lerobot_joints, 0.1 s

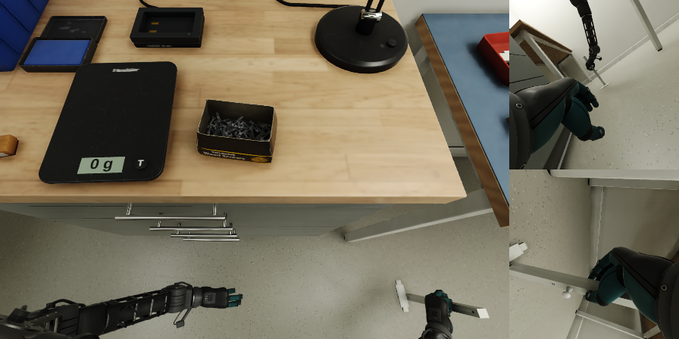R joints -19 52 -38 58 -84 -43 99, 266 -672 242, 27 -82 -50, 95 31 -1, 18, tips 15 28 125, 23 61 125, 6 61 125, -10 44 56. L joints -17 31 -60 66 -15 36 8, 72 67 173, 13 -48 -87, -23 84 -49, 42, tips 14 -18 124, 24 -75 125, 6 -75 125, -10 -40 67. Torso joints 17. Base. Head 16 67. Camera 216 17 1157, 38 11 -92, 27 -96 0
{"right_j1.pos": -18.5, "right_j2.pos": 52.1, "right_j3.pos": -38.2, "right_j4.pos": 57.7, "right_j5.pos": -83.8, "right_j6.pos": -43.3, "right_j7.pos": 99.3, "right_grip.pos": 19, "right_thumb_x.pos": 14.6, "right_thumb_y.pos": 28.1, "right_thumb_z.pos": 124.7, "right_index_x.pos": 23.4, "right_index_y.pos": 61.2, "right_index_z.pos": 125.2, "right_middle_x.pos": 5.9, "right_middle_y.pos": 61.2, "right_middle_z.pos": 125.4, "right_ring_x.pos": -10.1, "right_ring_y.pos": 43.7, "right_ring_z.pos": 55.9, "left_j1.pos": -16.6, "left_j2.pos": 30.9, "left_j3.pos": -60.2, "left_j4.pos": 66.2, "left_j5.pos": -15.2, "left_j6.pos": 35.8, "left_j7.pos": 8.3, "left_grip.pos": 44, "left_thumb_x.pos": 14.4, "left_thumb_y.pos": -18.3, "left_thumb_z.pos": 124.3, "left_index_x.pos": 24.0, "left_index_y.pos": -75.0, "left_index_z.pos": 125.3, "left_middle_x.pos": 6.0, "left_middle_y.pos": -75.2, "left_middle_z.pos": 125.5, "left_ring_x.pos": -9.8, "left_ring_y.pos": -40.2, "left_ring_z.pos": 66.5, "t1.pos": 17.1, "forward.pos": 0.0, "left.pos": 0.0, "turn_left.pos": 0.0, "pan.pos": 15.6, "tilt.pos": 67.0}

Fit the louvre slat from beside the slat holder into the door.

{"right_j1.pos": -18.4, "right_j2.pos": 52.2, "right_j3.pos": -38.2, "right_j4.pos": 57.5, "right_j5.pos": -83.9, "right_j6.pos": -43.2, "right_j7.pos": 99.5, "right_grip.pos": 3, "right_thumb_x.pos": 18.7, "right_thumb_y.pos": 58.1, "right_thumb_z.pos": 113.7, "right_index_x.pos": 21.3, "right_index_y.pos": 47.6, "right_index_z.pos": 120.2, "right_middle_x.pos": 5.3, "right_middle_y.pos": 47.4, "right_middle_z.pos": 118.7, "right_ring_x.pos": -10.0, "right_ring_y.pos": 43.7, "right_ring_z.pos": 55.9, "left_j1.pos": -16.5, "left_j2.pos": 30.7, "left_j3.pos": -60.3, "left_j4.pos": 66.1, "left_j5.pos": -15.2, "left_j6.pos": 35.8, "left_j7.pos": 8.3, "left_grip.pos": 43, "left_thumb_x.pos": 14.5, "left_thumb_y.pos": -18.3, "left_thumb_z.pos": 124.3, "left_index_x.pos": 24.0, "left_index_y.pos": -75.0, "left_index_z.pos": 125.2, "left_middle_x.pos": 5.8, "left_middle_y.pos": -75.0, "left_middle_z.pos": 125.5, "left_ring_x.pos": -9.8, "left_ring_y.pos": -40.2, "left_ring_z.pos": 66.6, "t1.pos": 17.1, "forward.pos": -14.0, "left.pos": 46.7, "turn_left.pos": 0.0, "pan.pos": 15.6, "tilt.pos": 67.0}
